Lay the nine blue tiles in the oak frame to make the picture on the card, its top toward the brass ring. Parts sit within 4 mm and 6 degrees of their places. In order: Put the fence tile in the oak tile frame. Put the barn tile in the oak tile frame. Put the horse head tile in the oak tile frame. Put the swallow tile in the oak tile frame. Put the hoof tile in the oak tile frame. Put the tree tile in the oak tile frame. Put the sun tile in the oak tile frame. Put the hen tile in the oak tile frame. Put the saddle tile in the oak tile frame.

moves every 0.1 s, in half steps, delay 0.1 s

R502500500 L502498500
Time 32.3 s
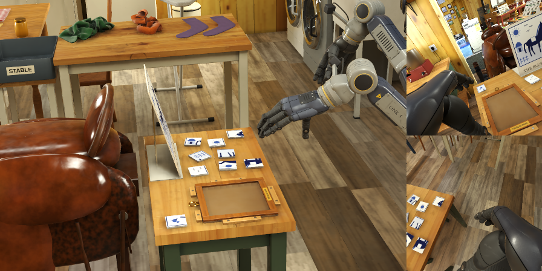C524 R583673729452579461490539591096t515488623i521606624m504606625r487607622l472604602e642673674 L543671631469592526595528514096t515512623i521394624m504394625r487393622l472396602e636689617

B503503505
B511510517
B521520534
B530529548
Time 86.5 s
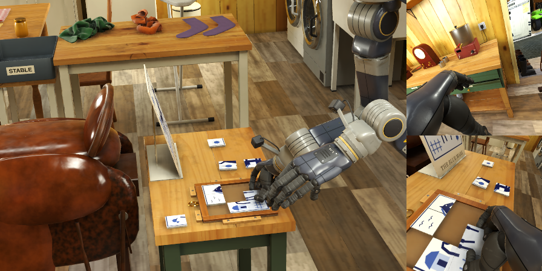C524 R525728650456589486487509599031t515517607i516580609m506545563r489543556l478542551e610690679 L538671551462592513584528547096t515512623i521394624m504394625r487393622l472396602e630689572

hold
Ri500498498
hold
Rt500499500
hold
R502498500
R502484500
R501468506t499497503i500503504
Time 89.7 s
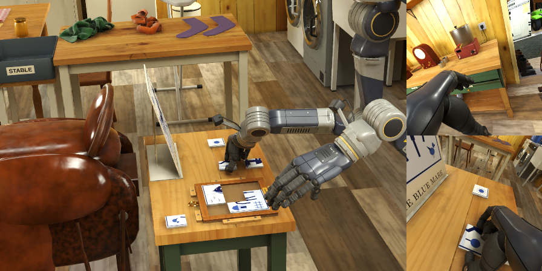C524 R508729698466594500499500600031t516515608i516578608m506543574r490541566l479540559e605690674 L539671551462592513584528547096t515512623i521394624m504394625r487393622l472396602e630689572

R500504500t501504499i500501500
Rt500501500i500498500
R500504500t500503500i501495499m500500498r500500498l500500498
R500504500m500500497r500500497
Rm500500497l500500497
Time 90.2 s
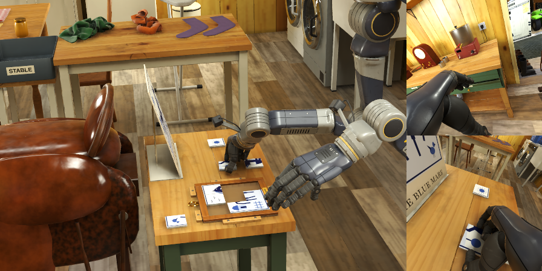C524 R508730698466594500499500600029t516516607i516578607m506543573r490541565l479540558e605690674 L539671551462592513584528547096t515512623i521394624m504394625r487393622l472396602e630689572

R502500500m500500497r500500497
R502488500m500500497r500500497l501501498
R500470498500496500500m500500497l501501498
R499446494500484500500
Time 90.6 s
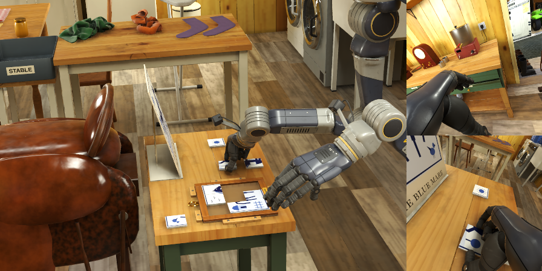C524 R508728698466594500499500600029t516516608i517577607m507544569r490540561l479540556e605690674 L538671551462592513584528547096t515512623i521394624m504394625r487393622l472396602e630689572

R503434490500470500500t500505499i500495499m500500497r500501498l500500498
R505452489500464500500
R503478490500462500500t500507498i500494498m500500497r500501497l500500498
R501494488500462500500
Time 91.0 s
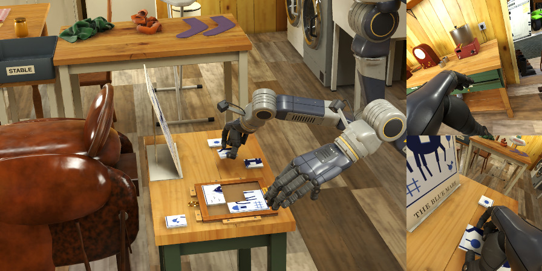C524 R508717695467594492476500597029t516516608i516577608m507544566r490541559l478540554e607690674 L539671551462592513584528547096t515512623i521394624m504394625r487393622l472396602e630689572

R501498488500462502500m500501498r500501498l500501498
R501498488500464502500
R500498486498464500500
R500500486498462500500i501493498m500501499r500501499
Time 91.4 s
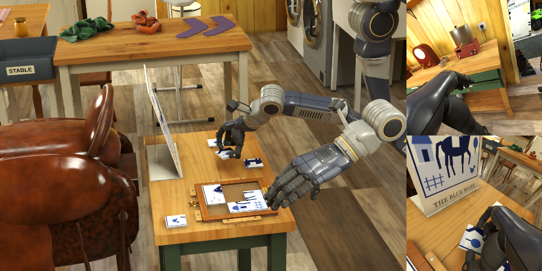C524 R508717692471594483450500586029t516517607i516578607m507544564r490542557l478541551e613690675 L538671551462592513584528547096t515512623i521394624m504394625r487393622l472396602e630689572

R501498488500462500500
R501498488500464500500
R501498488500462500500
R501500488500462500500
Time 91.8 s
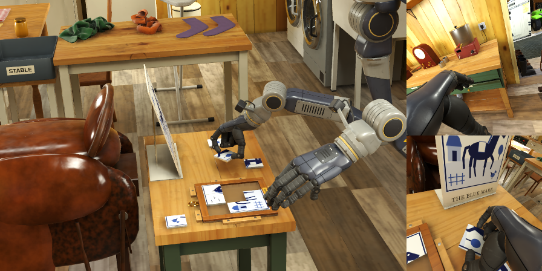C524 R508717689477594474427501568030t516517607i516578607m506545563r490543556l478541551e615690675 L538671551462592513584528547096t515512623i521394624m504394625r487393622l472396602e630689572

R500498486500462500500
R500498486500462500500
R500498486500462500500
R501498488500464500500
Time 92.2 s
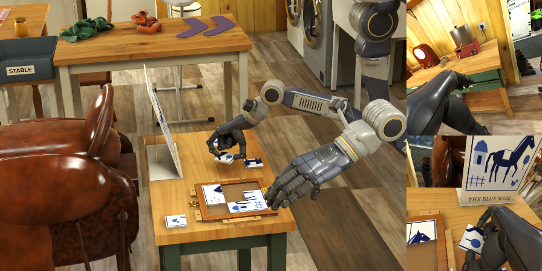C524 R508717686486594469410501544030t516517607i516578607m506545563r490543556l478541551e613690674 L538671551462592513584528547096t515512623i521394624m504394625r487393622l472396602e630689572

R501500488500464500500
R499500486498462500500
R500498486498462500500
R500498486500462500500
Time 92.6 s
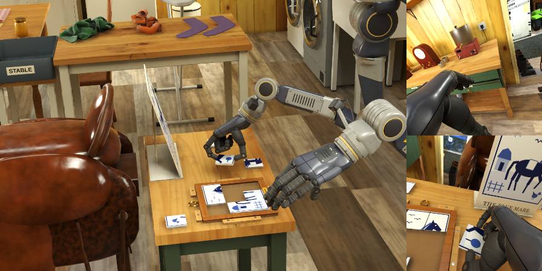C524 R508717682495594466401501517030t516517607i516578607m506545563r490543556l478541551e607690673 L538671551462592513584528547096t515512623i521394624m504394625r487393622l472396602e630689572

R500498486502462500500
R499498486500464500500
R500498486500464500500t499506499
R500498484500462500500
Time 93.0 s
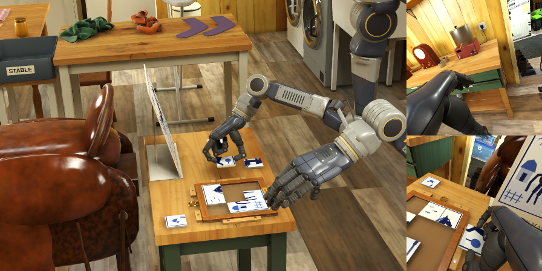C524 R508717679505594466401501488030t516517607i516578607m506545563r490543556l478541551e599690673 L538671551462592513584528547096t515512623i521394624m504394625r487393622l472396602e630689572

R500498484500462498500
R500498486500464498500
R500498484500464500500
R500498484500462500500
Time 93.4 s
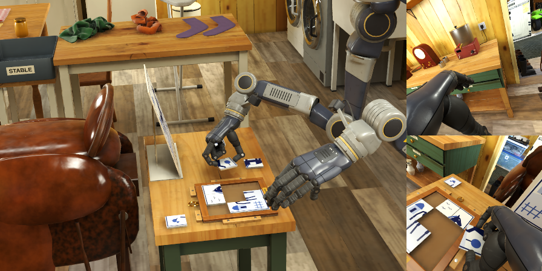C524 R508717676515594469408502460030t515516608i516577607m506545563r490543556l478541551e591689673 L538671551462592513584528547096t515512623i521394624m504394625r487393622l472396602e630689572

R500498484500462500500
R498498484500464500500
R500498484500464500500
R500498484500462500500
